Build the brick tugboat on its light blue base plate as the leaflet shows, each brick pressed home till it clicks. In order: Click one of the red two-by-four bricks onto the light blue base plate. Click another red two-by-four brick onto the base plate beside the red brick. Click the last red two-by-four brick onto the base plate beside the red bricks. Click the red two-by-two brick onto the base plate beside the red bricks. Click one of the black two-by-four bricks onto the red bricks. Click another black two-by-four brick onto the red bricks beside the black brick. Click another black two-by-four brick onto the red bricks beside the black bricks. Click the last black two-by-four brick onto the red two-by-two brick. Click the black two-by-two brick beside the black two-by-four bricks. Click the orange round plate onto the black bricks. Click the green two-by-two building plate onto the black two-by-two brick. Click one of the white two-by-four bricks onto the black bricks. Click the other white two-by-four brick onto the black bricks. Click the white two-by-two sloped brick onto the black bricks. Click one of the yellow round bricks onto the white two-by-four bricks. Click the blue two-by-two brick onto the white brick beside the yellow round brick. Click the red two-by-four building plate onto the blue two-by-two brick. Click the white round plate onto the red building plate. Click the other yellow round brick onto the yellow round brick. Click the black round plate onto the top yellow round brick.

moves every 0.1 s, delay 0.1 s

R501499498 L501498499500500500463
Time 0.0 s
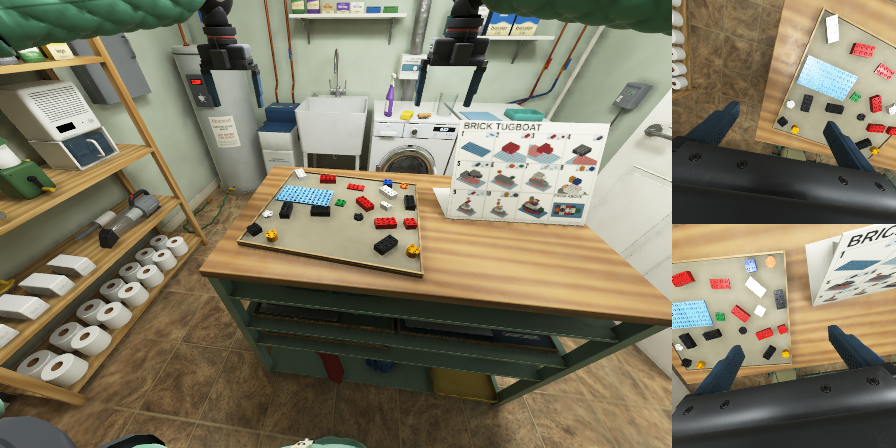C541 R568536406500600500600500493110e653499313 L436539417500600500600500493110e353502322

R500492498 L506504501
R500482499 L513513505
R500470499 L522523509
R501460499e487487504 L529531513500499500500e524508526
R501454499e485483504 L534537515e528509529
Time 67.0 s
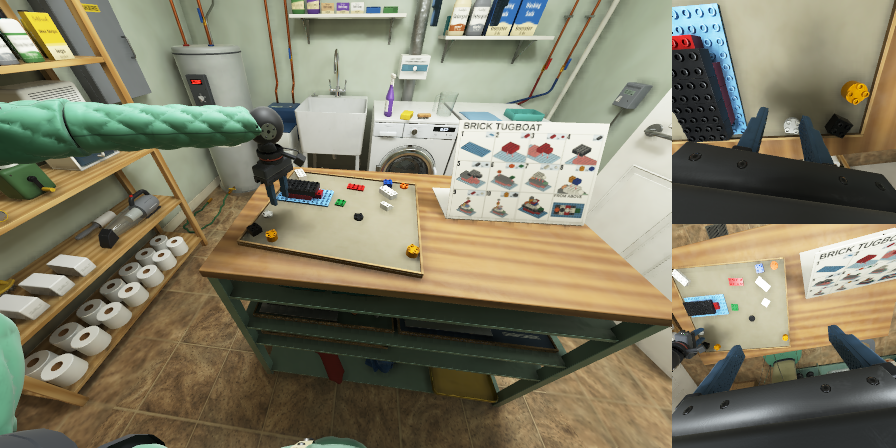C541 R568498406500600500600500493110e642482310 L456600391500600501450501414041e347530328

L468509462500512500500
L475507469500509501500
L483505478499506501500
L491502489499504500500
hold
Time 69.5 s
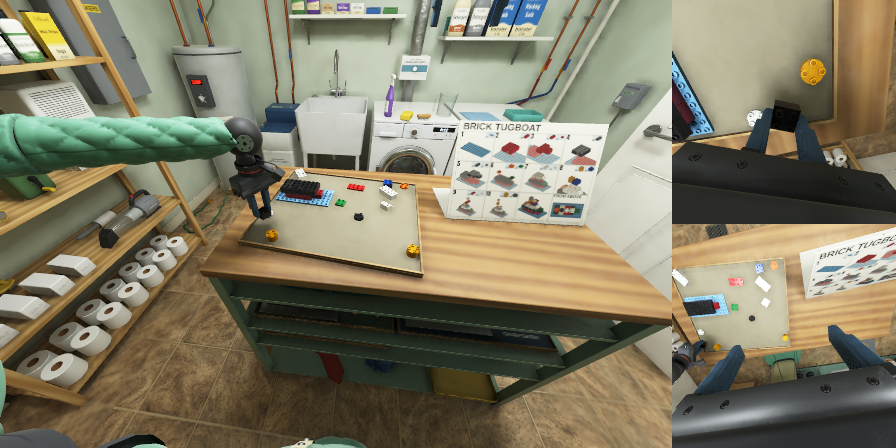C541 R568498406500600500600500493110e642482311 L450600382500600499443500418030e339533319

L540489534501489500500e541490540
L539489533501489500500e541491537
L539490533501489500500e543494536
L538491533501489500500e544495534
L540493534501489500500e547497534
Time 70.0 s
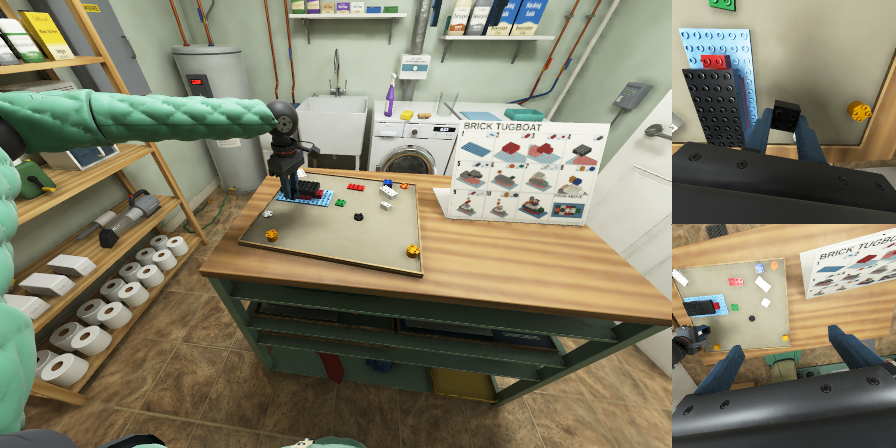C541 R568498406500600500600500493110e642482310 L469596400500600500460500408030e357527337

L538497532501489500500e544500530
L535500530500490499500e542502527
L529502525500491499500
L522502519501493500500
L513501511501496500500
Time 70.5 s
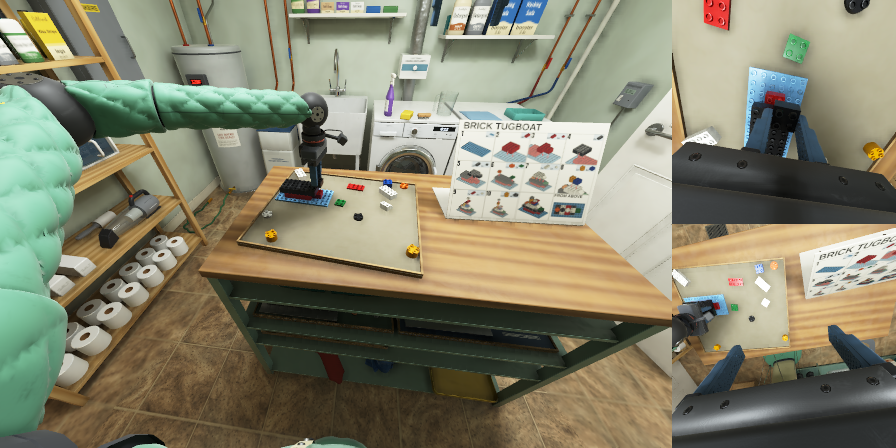C541 R568498406500600500600500493110e642482310 L486596415500600499478499403030e377525350

L505499505
L500499500
hold
hold
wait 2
L499499499
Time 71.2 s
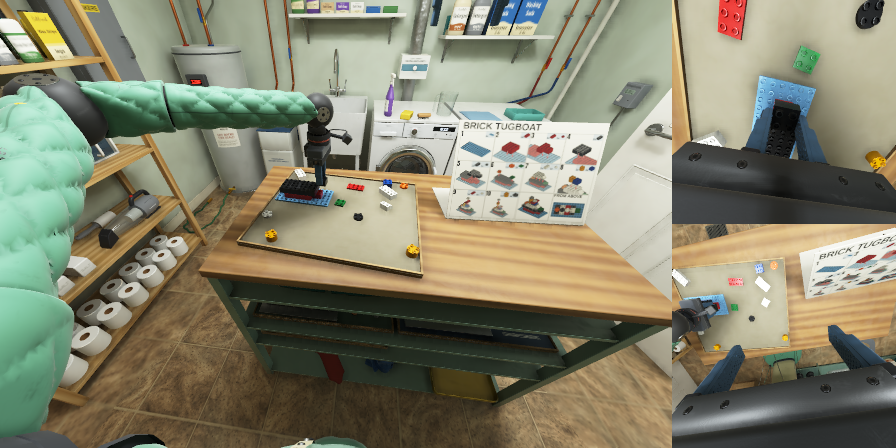C541 R568498406500600500600500493110e642482310 L489596417500600500480500402030e381526352

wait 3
L499504499
L499510499
L499512499
L499509499
L498507499
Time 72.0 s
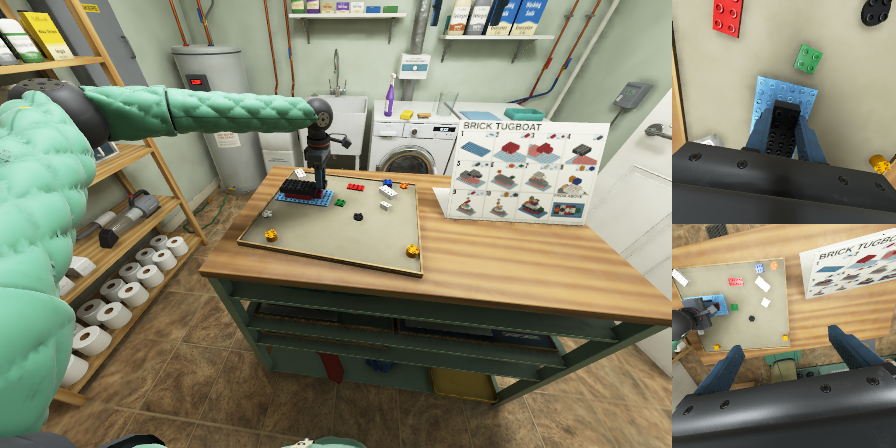C541 R568498406500600500600500493110e642482310 L489600418500600500480500402030e381528353

L498506499
L498506499
L499505499
L499505499e506504504
L500505499
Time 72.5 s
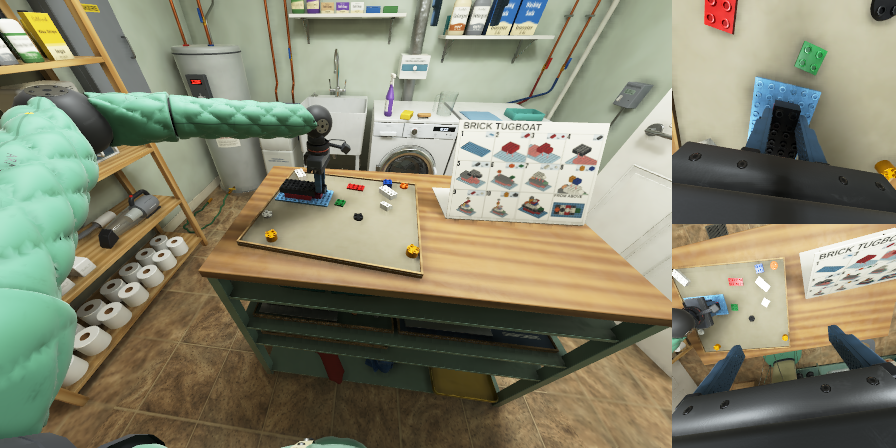C541 R568498406500600500600500493110e642482310 L488604418500600500479500402030e380530353

L499505499
L499505499
L499504499500501500500
hold
hold
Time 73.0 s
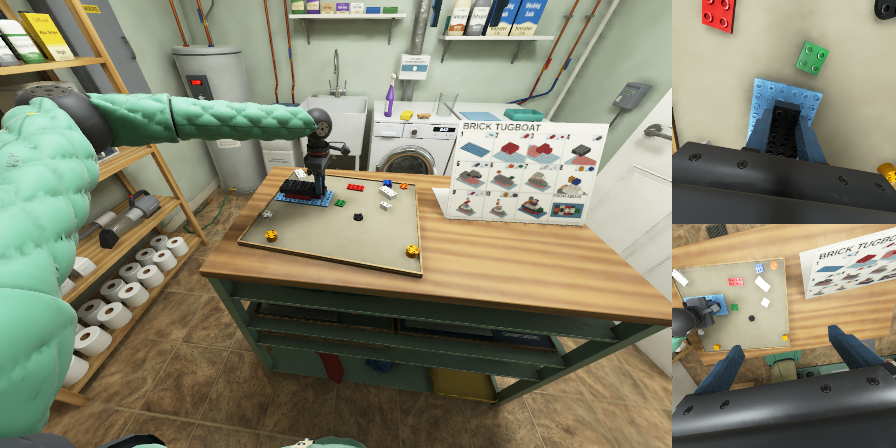C541 R568498406500600500600500493110e642482310 L488605418500600500479500402030e381530353

L499502499
L499500499500500500511
hold
hold
hold
L500495498
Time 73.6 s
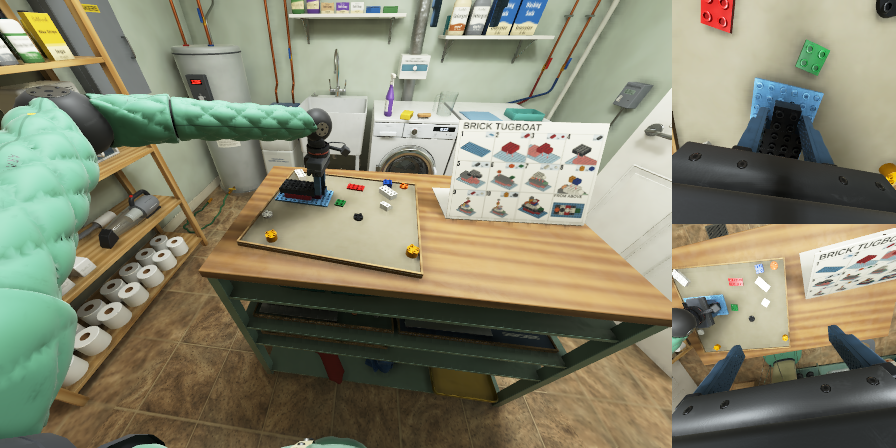C541 R568498406500600500600500493110e642482310 L488606418500600500479500402041e380530353

L500485498
L503477499
L519477504500503500500e523494510
L536484508500505500488e539495517
L549493511500506501500e550502522
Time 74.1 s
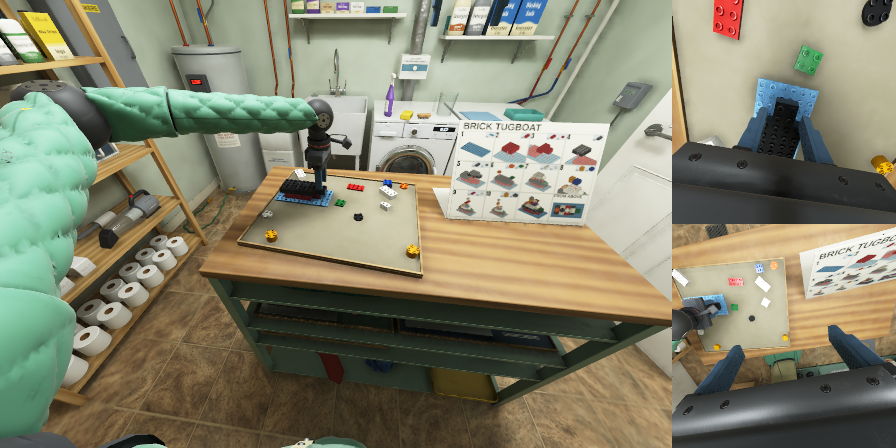C541 R568498406500600500600500493110e642482310 L491599418500600500477500403041e383527354

L552501512500506500500e553507522
L553504512500507500500
L551503512501507500500
L552503511501506500500e557513517
L551504511501506499500e556512514
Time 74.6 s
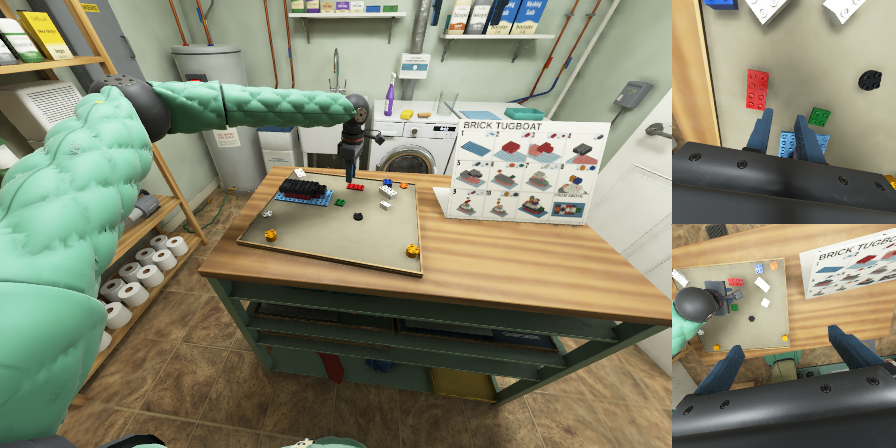C541 R568498406500600500600500493110e641482310 L517599425499600500466499406029e407528363

L552504511500507499500e559513512
L552505512500507500500e562516510
L553505512501506500500e562517507
L551505512501506499500e563517505
L548504511501506499500e561517502
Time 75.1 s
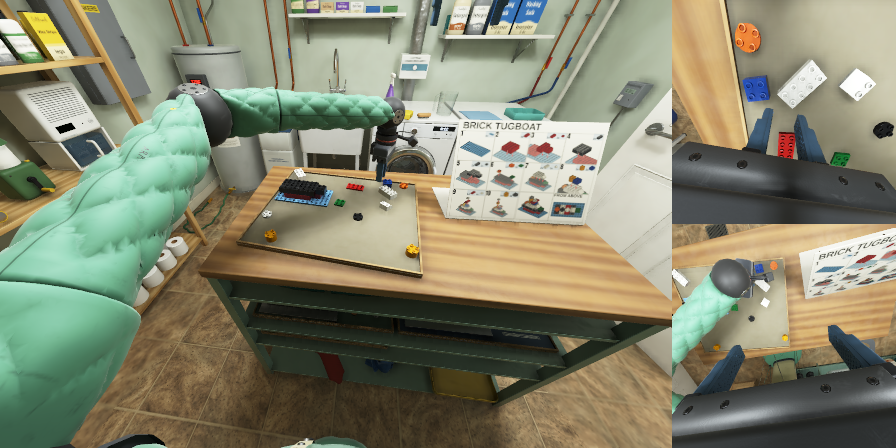C541 R568498405500600500600500493110e641482310 L544602432499600499456499410029e435532368

L544504510501506500500e559519499
L535503507501504500500e549517497
L523502505501503500500e538514497
L511500503e523511497
Le515509499
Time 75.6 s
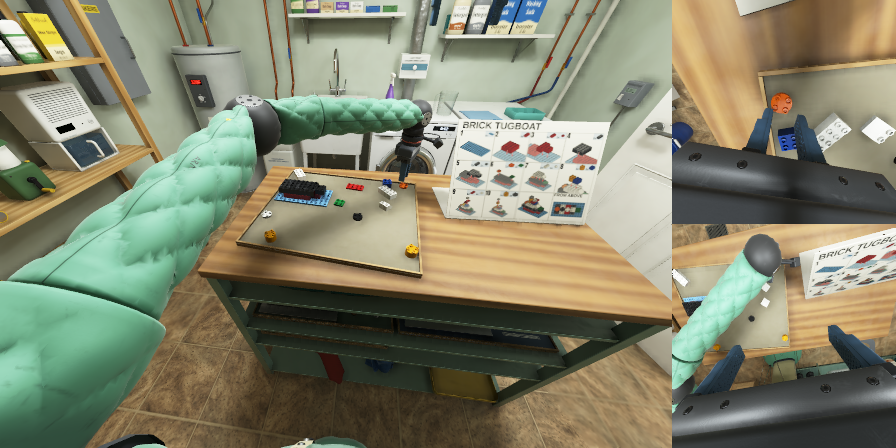C541 R567498405500600500600500493110e640482310 L565605437499600500448499415029e458536368

hold
L499498499500500499500
L499500499
L499507499500501500500
L499515498
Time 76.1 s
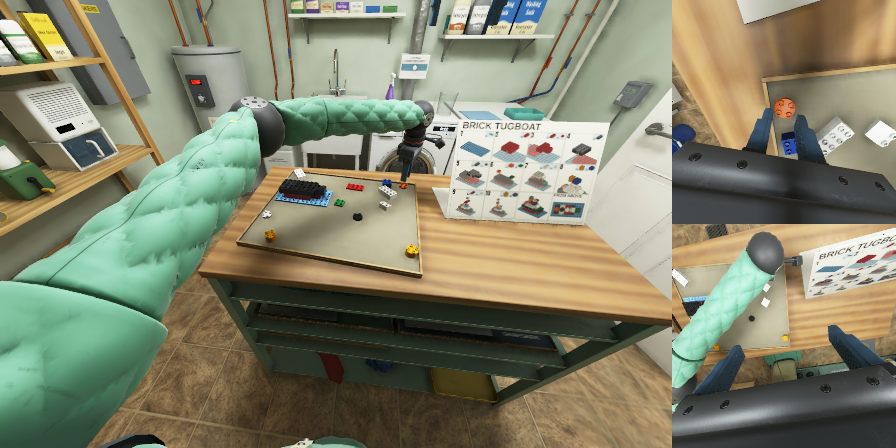C541 R567498405500600500600500493110e641482310 L566605437500600500447500415029e459537368

L499517498500501500500
L499513498
L499506499
hold
L498500499500500500471
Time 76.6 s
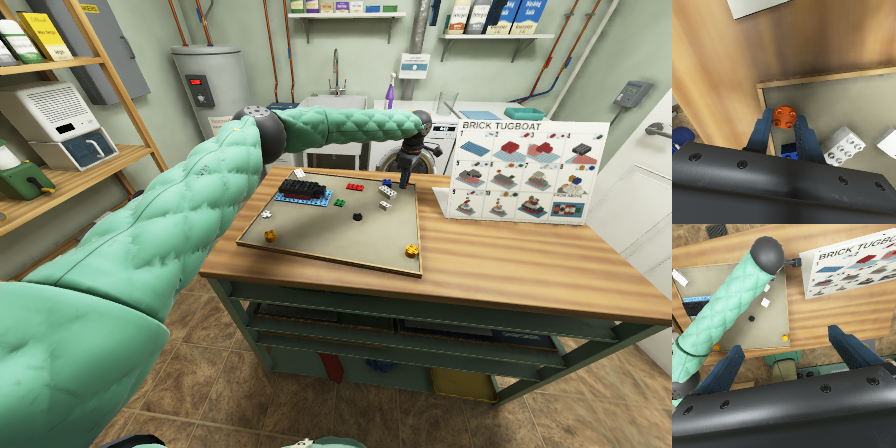C541 R567498405500600500600500493110e641482310 L566612437500600500446500416029e459541368

hold
hold
hold
L499498499
L498487499e509499498
L494475498500499500500e503492498
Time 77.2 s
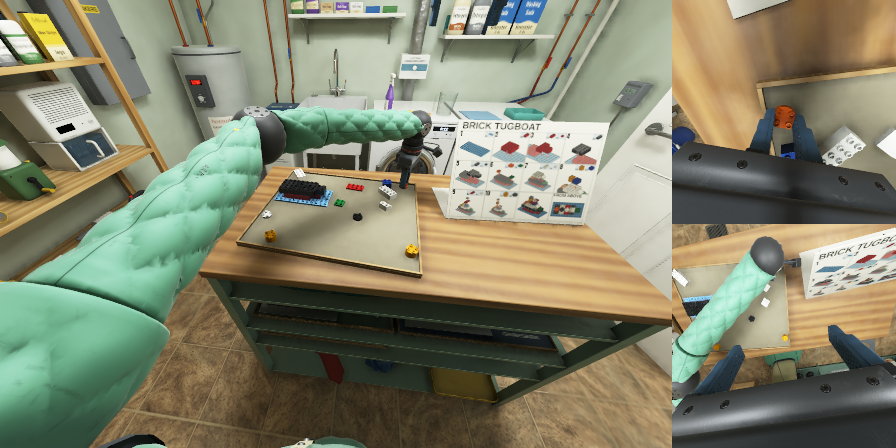C541 R567498406500600500600500493110e641482310 L566612437500600500446500416025e459541369

L478469496500498500500e485489500
L460475494500496500500e467491502
L446482494500495500500e455493502
L442489494500494500500e451496500
L441494493499494500500e450499498
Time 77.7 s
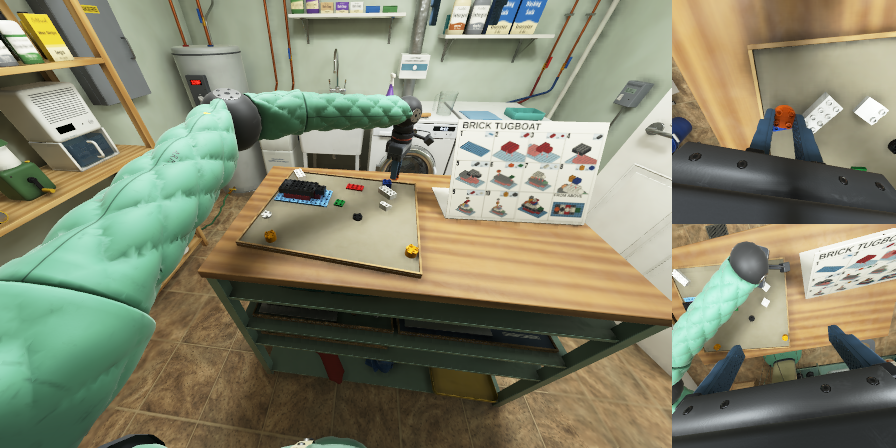C541 R567498405500600500600500493110e640482310 L552601435500600501450501413025e444533369

L441493493499495500500e452499497
L443493492499495500500e453501495
L441494492500494500500e452501493
L442494492500495500500e455500491
L440493493500495500500e456501490
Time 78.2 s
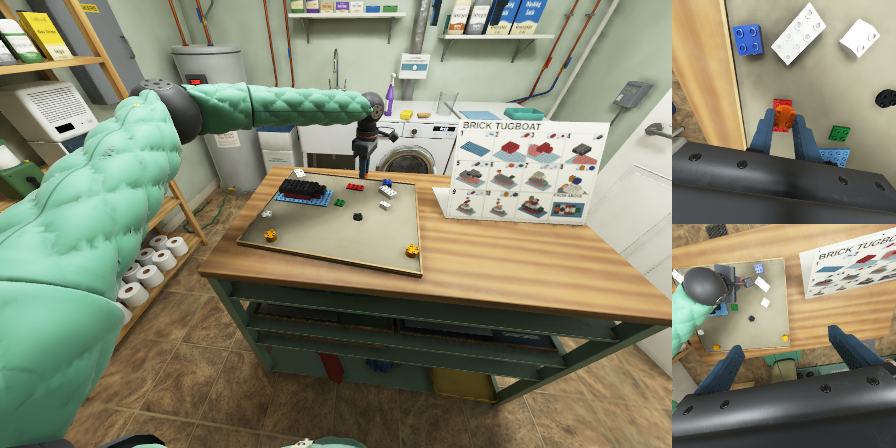C541 R568498405500600500600500493110e641482310 L523598432500600500459501409025e415529365

L441494493499495500500e457503488
L442495493499494500500e457503486
L443495493499494500500e459504485
L442495493500495501500e460504484
L442497492500495501500e460505482
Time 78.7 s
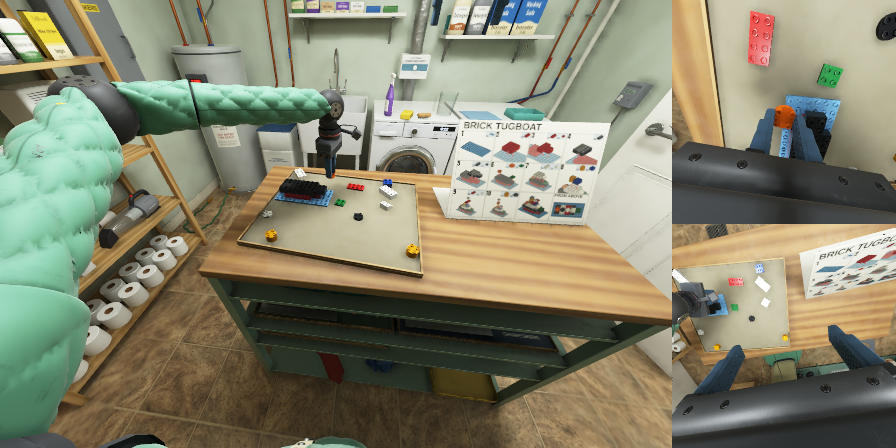C541 R568498405500600500600500493110e642482310 L494596428501600500468500405025e389527356

L443499492500495500500e463506482
L445500492499495500500e465507481
L448501493499495500500e468509482
L459502495500496500500e476508486
L472502496500497500500e486507492
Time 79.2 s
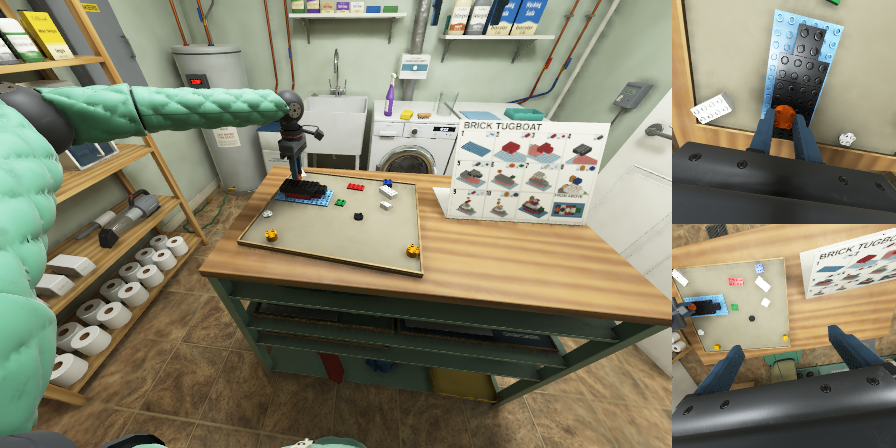C541 R568498406500600500600500493110e642482310 L465596425500600500477500403025e367528344

L486501497e497505499
hold
L501499499500500501500
hold
L500498499
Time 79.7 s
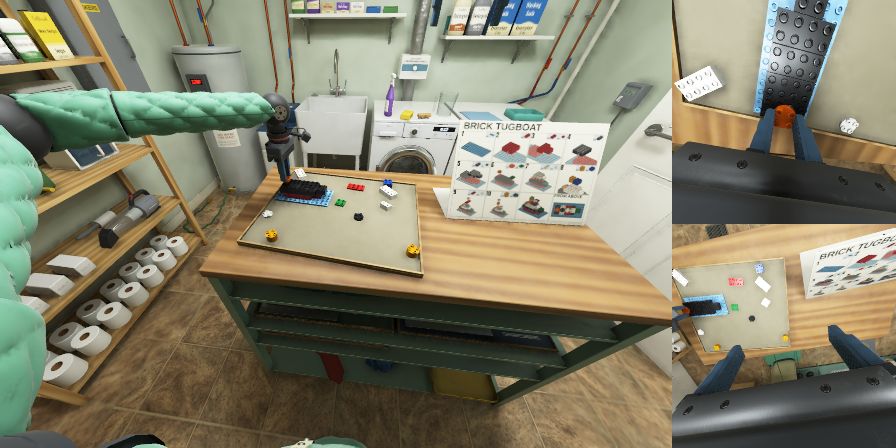C541 R568498406500600500600500493110e642482310 L458597424500600500480500402025e362529341

hold
L500497499
hold
hold
hold
L501501499
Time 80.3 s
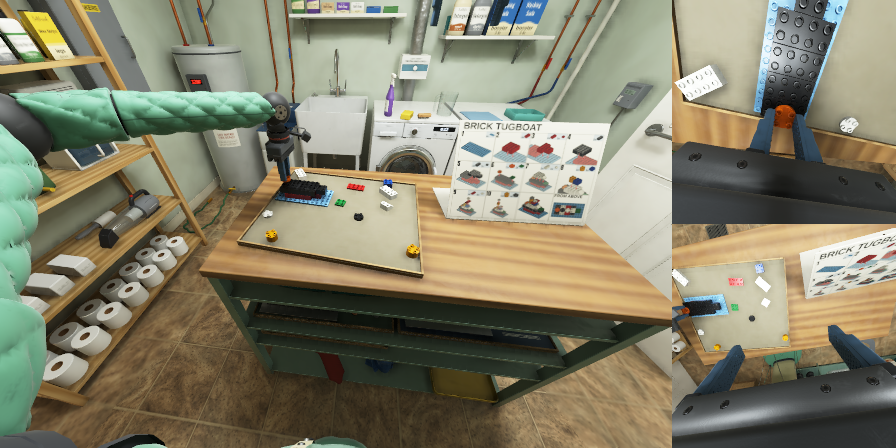C541 R568498406500600500600500493110e642482310 L458597424500600500480500402025e362529341

L501504499
L500506499
L500506499
L500507499
L500507499
